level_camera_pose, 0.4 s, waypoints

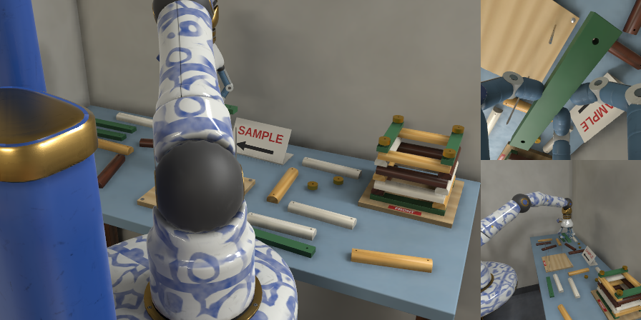R -83 483 1216, 0 100 0, 43 0 90, 25, tips 0 -26 133, 15 10 132, -15 9 132. Base. Camera 1463, 0 46 89, 100 0 0
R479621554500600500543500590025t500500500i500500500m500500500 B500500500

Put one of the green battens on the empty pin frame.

R482624546502600500542499591010t500506497i499496498m501495498
